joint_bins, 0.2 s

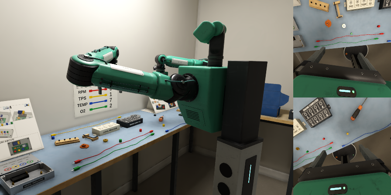R joints 102 24 -87 97 -78 97 -106, 560 -48 297, 0 0 -100, 0 -100 0, 110. L joints 149 78 -128 123 110 -101 43, 415 403 324, 0 0 -100, 0 -100 0, 110. Torso joints 636. Base. Camera -622 865 504, 81 -55 -18, -56 -83 3

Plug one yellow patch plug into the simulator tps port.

128 129 128 129 128 128 128 255 129 128 128 129 128 128 129 255 128 142 170 147
